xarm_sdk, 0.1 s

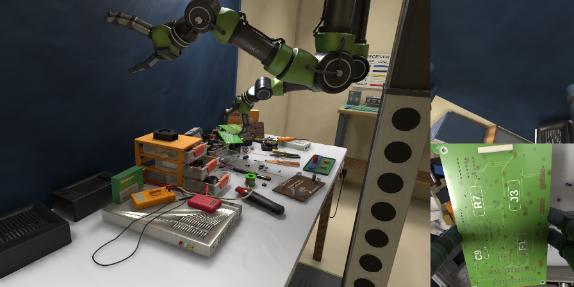R 498 -133 162, 28 5 -96, -95 17 -27, 77, tips 0 -46 145, 12 48 146, -12 48 146. L 562 443 495, 93 35 -9, 12 -54 -83, 126, tips 0 75 145, 12 -74 147, -12 -74 147. Base. Camera -19 993 475, 45 -84 -30, -87 -49 3
right.set_servo_cartesian([497.9, -132.7, 161.8, -164.1, 5.4, -98.5])
right.set_gripper_position(522)
right.move_thumb(0.0, -46.2, 144.9)
right.move_index(11.5, 48.3, 146.5)
right.move_middle(-11.5, 48.2, 146.4)
left.set_servo_cartesian([561.6, 443.5, 494.6, -96.0, -33.0, -66.1])
left.set_gripper_position(850)
left.move_thumb(0.0, 75.2, 145.4)
left.move_index(11.5, -74.1, 146.5)
left.move_middle(-11.5, -74.1, 146.5)
base.move(0.0, 0.0, 0.0)

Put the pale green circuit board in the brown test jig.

right.set_servo_cartesian([423.7, -120.2, 150.8, -172.1, 4.8, -100.7])
right.set_gripper_position(423)
right.move_thumb(0.0, -28.9, 143.2)
right.move_index(11.5, 33.7, 145.7)
right.move_middle(-11.5, 33.6, 145.7)
left.set_servo_cartesian([561.7, 443.5, 494.6, -96.0, -33.0, -66.1])
base.move(0.0, -0.1, 0.0)
